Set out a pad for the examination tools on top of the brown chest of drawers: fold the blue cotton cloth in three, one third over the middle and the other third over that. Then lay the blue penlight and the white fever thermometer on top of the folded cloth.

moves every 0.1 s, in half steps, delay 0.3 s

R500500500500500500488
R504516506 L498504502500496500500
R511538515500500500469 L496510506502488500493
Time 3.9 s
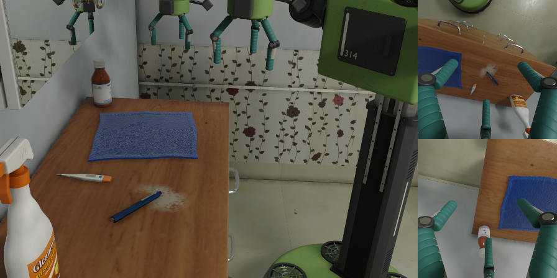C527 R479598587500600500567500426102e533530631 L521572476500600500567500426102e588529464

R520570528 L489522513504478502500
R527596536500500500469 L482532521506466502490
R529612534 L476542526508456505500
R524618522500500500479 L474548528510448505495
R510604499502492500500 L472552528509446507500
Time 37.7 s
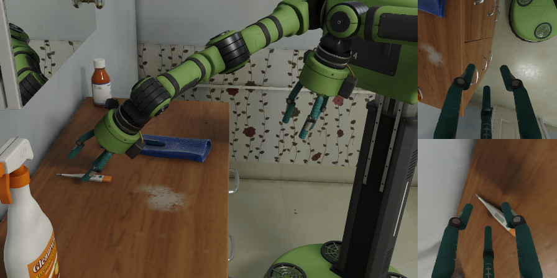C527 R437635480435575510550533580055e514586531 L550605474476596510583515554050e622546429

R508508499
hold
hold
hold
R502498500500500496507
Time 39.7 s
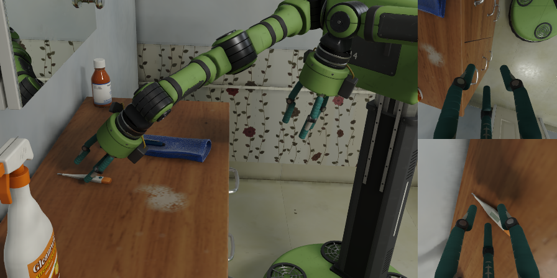C527 R439637479436575514555533577041e518584526 L550605474476596510583515554050e622546429

hold
R502508500500500500490
R504510498500500500490
R506510498500500498490
R502508500500500498495
hold
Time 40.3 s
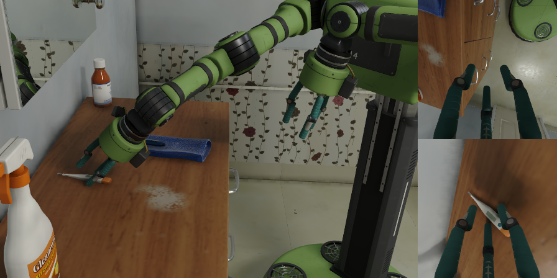C527 R440638479435575514555533577041e519585525 L550605474476596510583516554050e622546429

hold
hold
R500506502500500500490
R500506502500500500490
R500504500500500500496
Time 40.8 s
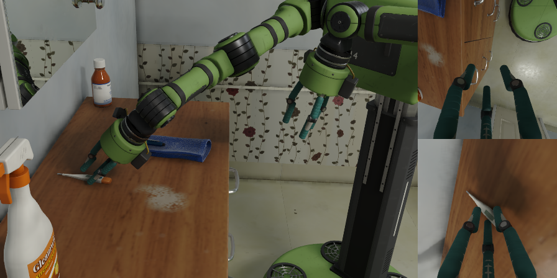C527 R440639478436575514555533577025e519585525 L550605474476596510583515554050e622546429

hold
hold
hold
R500476502
R504450504
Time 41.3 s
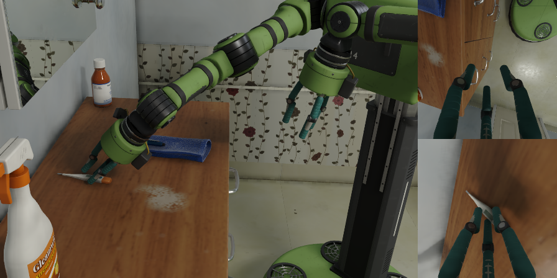C527 R440639479435575514555533577021e519586526 L550605474476596510583515554050e622546429

R513428513
R528430522
R547444536e452516578
R564466547
R579486561
R591496570
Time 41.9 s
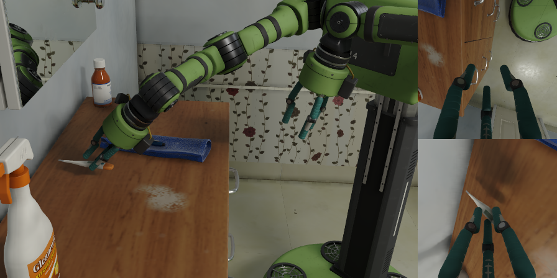C527 R443629480436575514555533577021e512587534 L550605474476596510583515554050e622546429

R600498576
R606500579e488534579
R608500577500500498500e476490576
R608500577e462436573
R604504579e459404563
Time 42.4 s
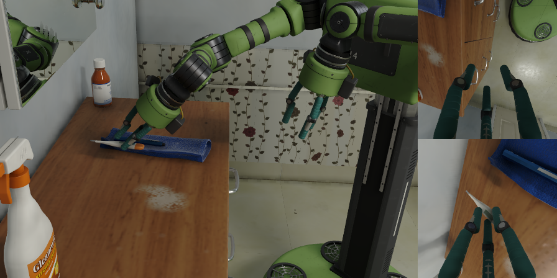C527 R460624493435575513554534577021e504594554 L550605474476596510583515554050e622546429

R594514576e472420544
R579524563e486448527
R557540543e493470513
R536552527502502498500e496480502
R517554513e498490494
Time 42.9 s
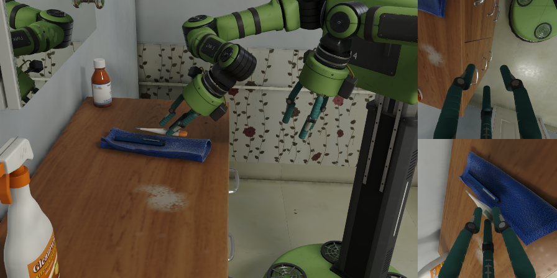C527 R483625510435575512554534577021e498584569 L550605474476596510583515554050e622546429

R508544505e501498492
R502526500e500500496
hold
hold
hold
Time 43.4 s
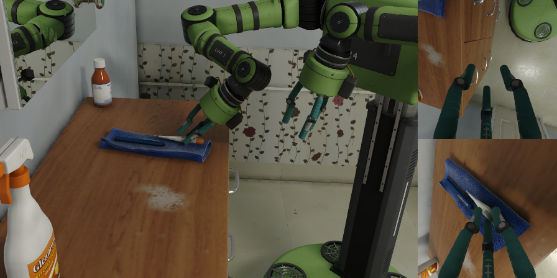C527 R491634516435575514555533577021e497580570 L550605474476596510583515554050e622546429

R500500500500500500512
hold
hold
hold
R500496500
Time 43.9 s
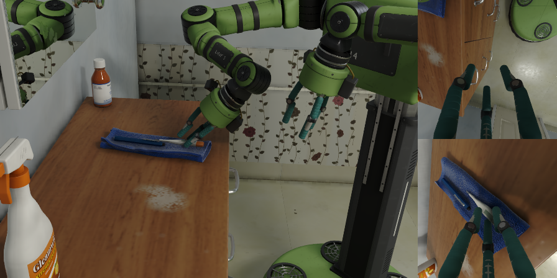C527 R491636516436575514555533577022e497580570 L550605474476596510583515554050e622546429

R500472500e496470498
R500444506500500498505e491440507
R498424530499500492500e489408533
R499426562497500482508e496402578
R496442596494500473500e504424629 Le500494502
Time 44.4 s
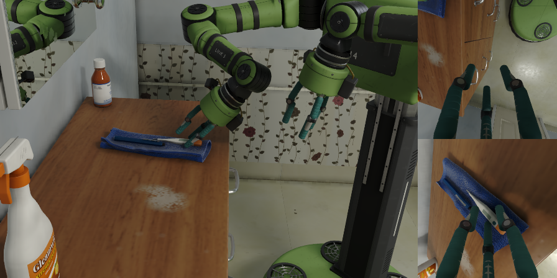C527 R491633516436575514555533577033e497579570 L550605474476596510583515554050e622546429

R498460620493500467505
R497472630493502463500
R498476628493502463500
R498480604494500469500
R498484578496500478500
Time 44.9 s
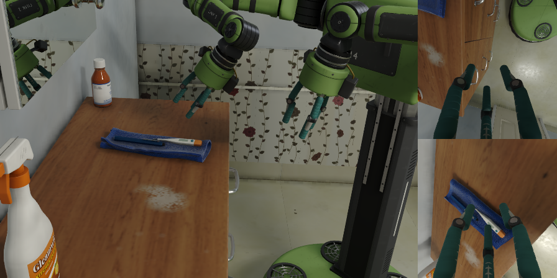C527 R491621530446584511558528576049e497562589 L550605474475596510583515554050e622545429

R498492544
R499496518500500496503
hold
hold
R500500500500502500500
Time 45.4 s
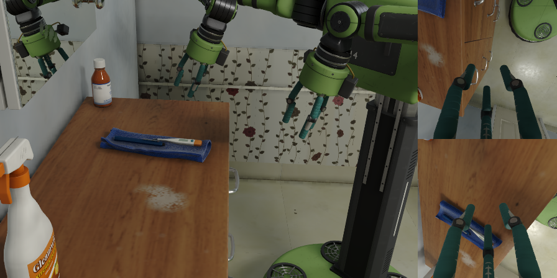C527 R490616552466594507563518575048e507564618 L550605474476596510583515554050e622545429

hold
hold
hold
hold
hold
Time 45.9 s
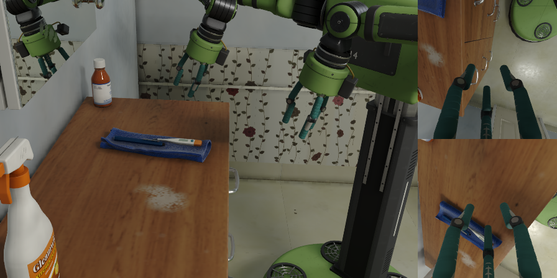C527 R490616553466594507564518575051e507564618 L550605474476596510583515554050e622545430

hold
hold
hold
hold
hold
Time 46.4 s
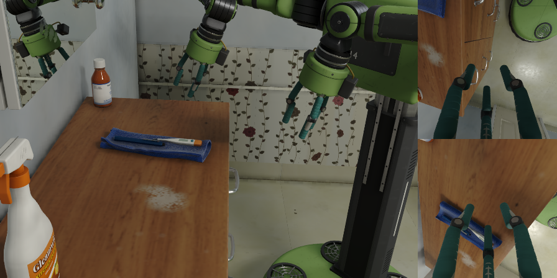C527 R490616553466594507564518575051e507564618 L550605474476596510583515554050e622545430

hold
hold
hold
hold
hold
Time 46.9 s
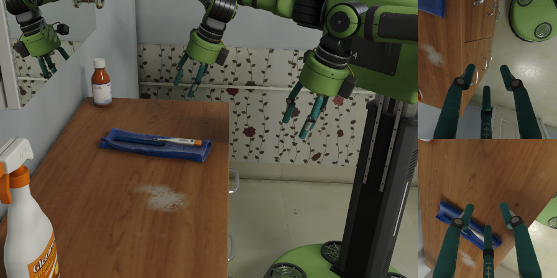C527 R490616553466594507564518575051e507564618 L550605474476596510583515554050e622545430

done
